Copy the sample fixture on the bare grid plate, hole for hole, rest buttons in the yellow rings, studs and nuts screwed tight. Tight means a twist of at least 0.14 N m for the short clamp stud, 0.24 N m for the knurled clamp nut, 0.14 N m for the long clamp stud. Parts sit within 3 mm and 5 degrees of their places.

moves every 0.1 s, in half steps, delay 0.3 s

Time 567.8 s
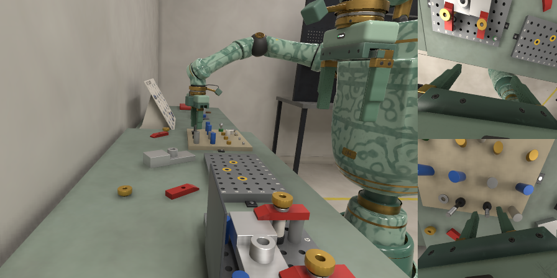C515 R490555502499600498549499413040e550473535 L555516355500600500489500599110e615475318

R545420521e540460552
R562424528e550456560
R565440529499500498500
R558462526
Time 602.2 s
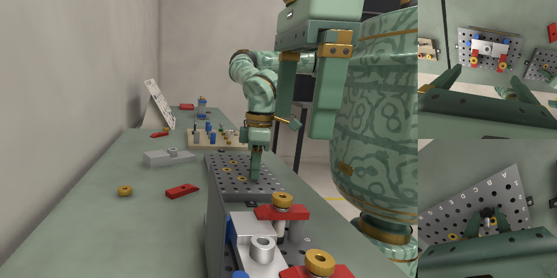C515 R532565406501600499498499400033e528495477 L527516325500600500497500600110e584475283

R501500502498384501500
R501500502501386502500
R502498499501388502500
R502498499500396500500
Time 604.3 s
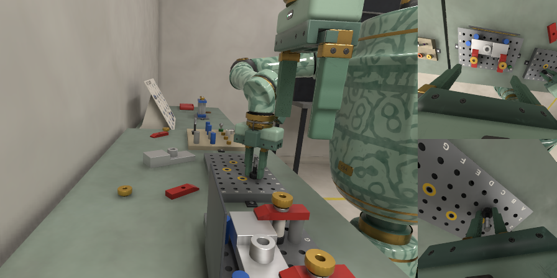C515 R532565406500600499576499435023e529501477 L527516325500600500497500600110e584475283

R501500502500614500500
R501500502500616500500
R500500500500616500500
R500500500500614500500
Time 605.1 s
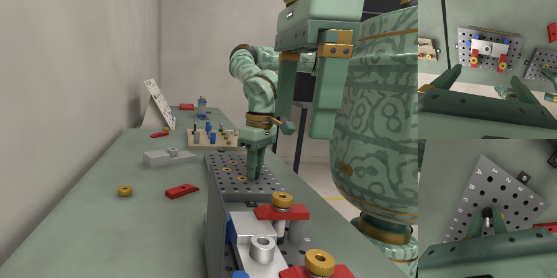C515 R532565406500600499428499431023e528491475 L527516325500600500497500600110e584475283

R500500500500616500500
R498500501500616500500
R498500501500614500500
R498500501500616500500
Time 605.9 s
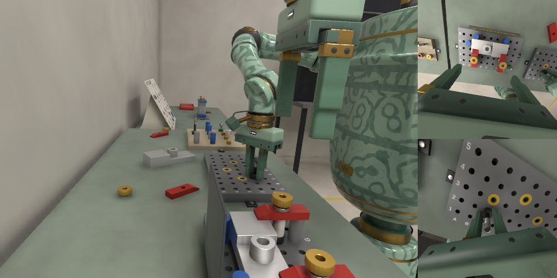C515 R533565406500600499438501578023e528478470 L527516325500600500497500600110e584475283

R497500504500614500500
R495500504501614502500
R495500504501616502500
R495500504501604502510e515462471
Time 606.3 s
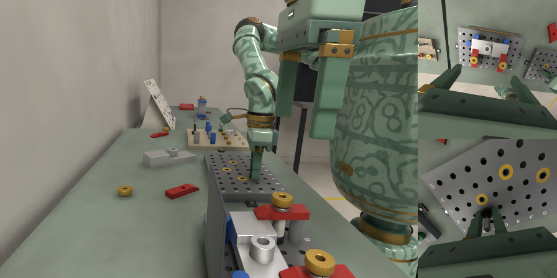C515 R533565405501600499516501599023e530472467 L527516325500600500497500600110e584475283

R495498504503566501500
R497498504
hold
R503500501500488500500
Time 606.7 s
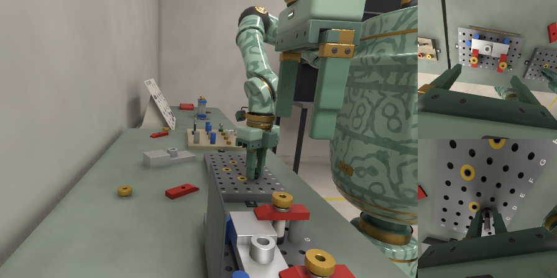C515 R533565405501600498582500557028e532465462 L527516325500600500497500600110e584475283

R502500499500448500500
R502500499500408500500
R500500500500388500500
R501500502500386500500
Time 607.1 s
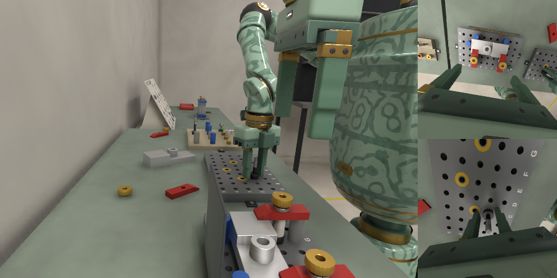C515 R532565406501600499587500550033e532464461 L527516325500600500497500600110e584475283

R500500500500386500500
R502498499500386500500
R502498499500386500500
R502500499500386500500
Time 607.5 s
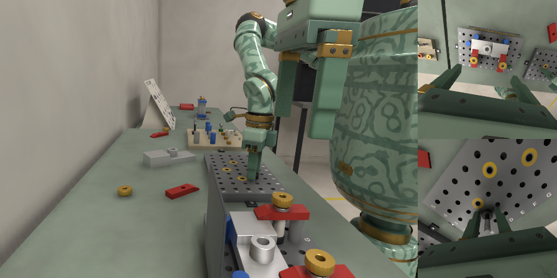C515 R532565406500600499531501595033e530470466 L527516325500600500497500600110e584475283

R502500499500384500500
R502500499500386500500
R501500502500388500500
R501500502500386500500
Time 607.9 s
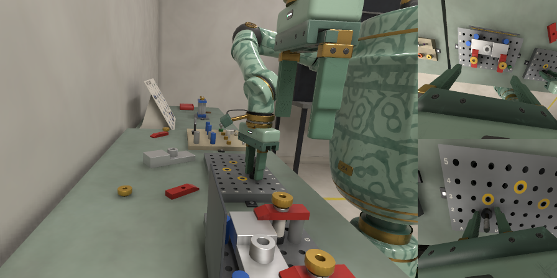C515 R532565406500600499450501587033e529477470 L527516325500600500497500600110e584475283

R502500499500386500500
R502500499500386500500
R502500499500386500500
R502500499500386500500
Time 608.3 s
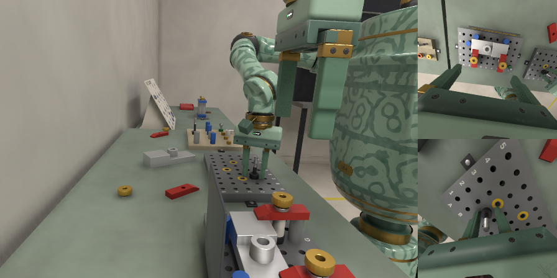C515 R532565406500600499402501522033e528484473 L527516325500600500497500600110e584475283

R500498500498386501500
R500500500498386501500
R502500499500386500500
R502500499500386500500
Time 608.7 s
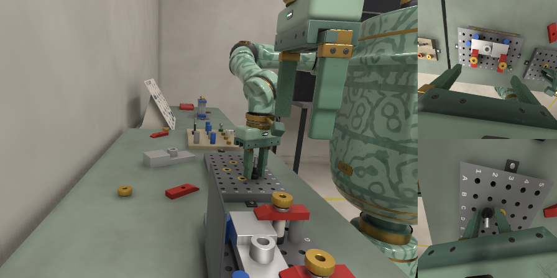C515 R532565406501600499418500442033e528490475 L527516325500600500497500600110e584475283

R502498499500386500500
R501500502501386502500
R500500500499386503500
R502500499498386501500
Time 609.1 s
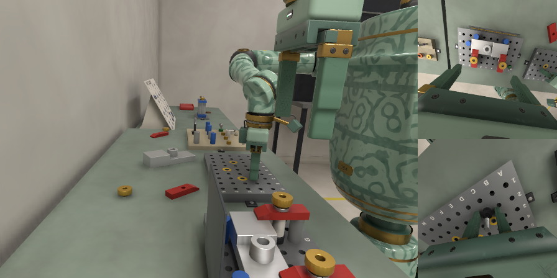C515 R532565406501600499488499401033e528495476 L527516325500600500497500600110e584475283

R503498501500386500500
R500498500500386500500
R500500500500384500500
R500500500500396500500
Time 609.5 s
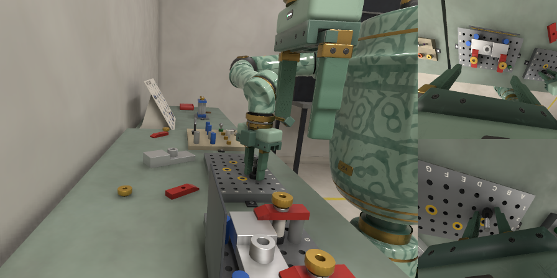C515 R532565406500600499565499424033e529501477 L527516325500600500497500600110e584475283

R503500501500436500500
R503500501500478500500
hold
R500498500
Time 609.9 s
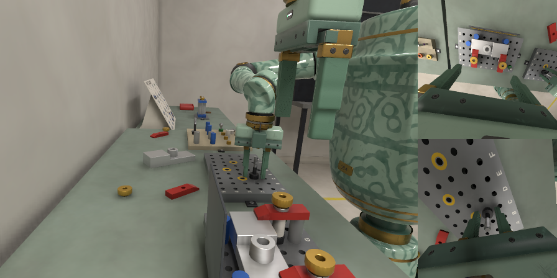C515 R532565406501600499600499495033e530506478 L527516325500600500497500600110e584475283

R500498500500500500467
hold
hold
hold
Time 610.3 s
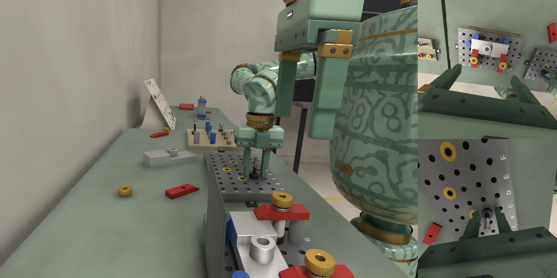C515 R532565406501600499600499505033e530506478 L527516325500600500497500600110e584475283

R500500500500512500500
R500500500500552500500
R500500500500592500500
R500500500500610500500
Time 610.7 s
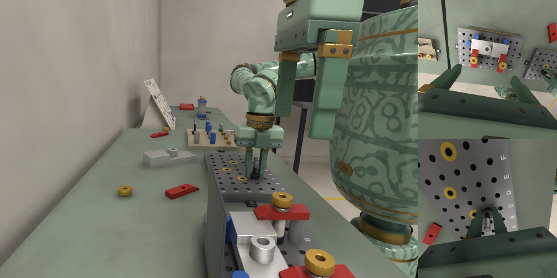C515 R532565406501600499600499504022e530506478 L527516325500600500497500600110e584475283

R500500500500614500500
R500500500500614500500
R500500500500614500500
R500500500500614500500
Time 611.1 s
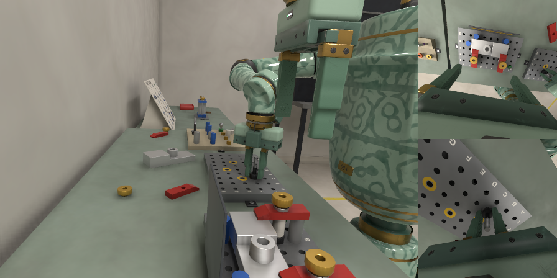C515 R532565406501600499582499443022e530503478 L527516325500600500497500600110e584475283

R500500500500614500500
R500500500500614500500
R500500500500614500500
R500500500500614500500
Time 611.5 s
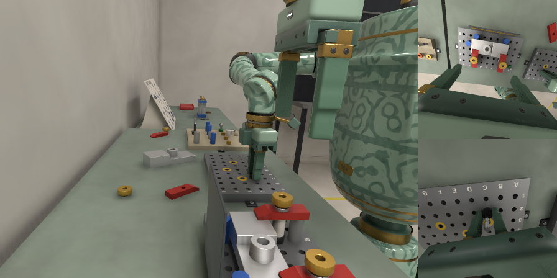C515 R532565406500600499513499401022e529497477 L527516325500600500497500600110e584475283

R500500500500614500500
R500500500500614500500
R500500500500616500500
R500500500500614500500
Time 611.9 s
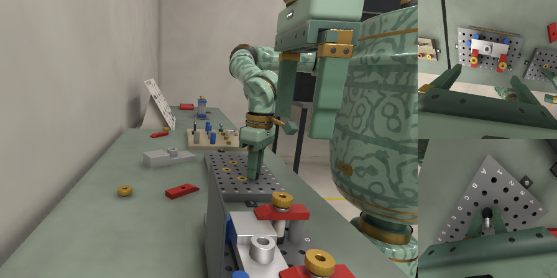C515 R532565406500600499436499423022e528491475 L527516325500600500497500600110e584475283

R498500501500614500500
R498500501500614500500
R498500501500616500500
R498500501500616500500
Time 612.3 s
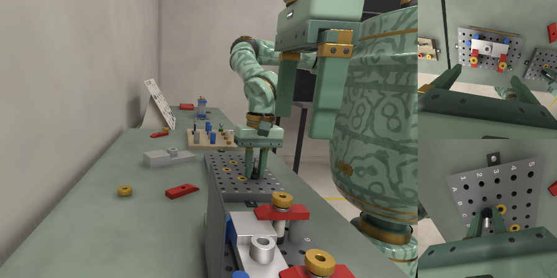C515 R532565406500600499400500496022e528485473 L527516325500600500497500600110e584475283

R498500501500616500500
R499500503500616500500
R497500504500616500500
R497500504500614500500
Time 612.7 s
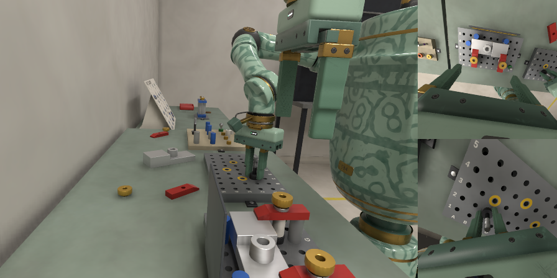C515 R533565405500600499430501571022e528479471 L527516325500600500497500600110e584475283

R497500504500614500500
R497500504500614500500
R497500504500614500500
R497500504501616502500
